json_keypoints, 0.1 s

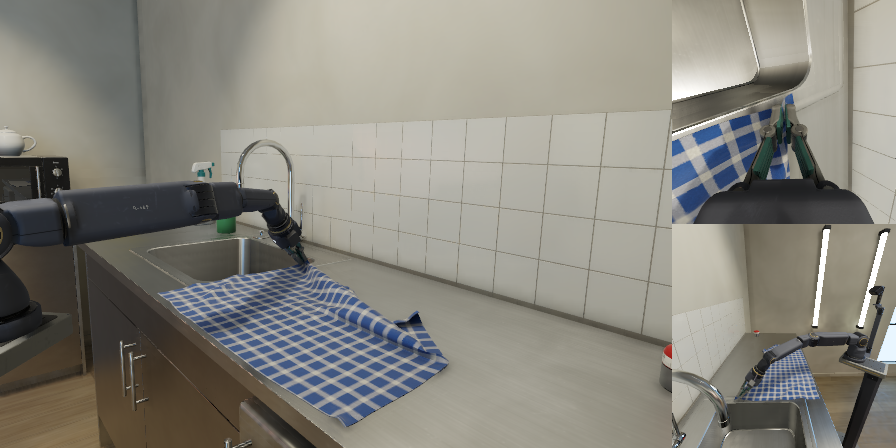R 433 679 941, 28 58 -77, 68 45 58, 3. Camera 641 -544 1247, -9 98 -17, 100 9 2
{"arm": {"points": [399.9, 608.9, 1032.8, 425.6, 673.5, 934.3, 441.0, 683.7, 947.6]}}

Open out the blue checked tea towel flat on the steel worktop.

{"arm": {"points": [400.1, 608.9, 1032.8, 415.1, 666.5, 925.1, 451.8, 690.6, 956.7]}}
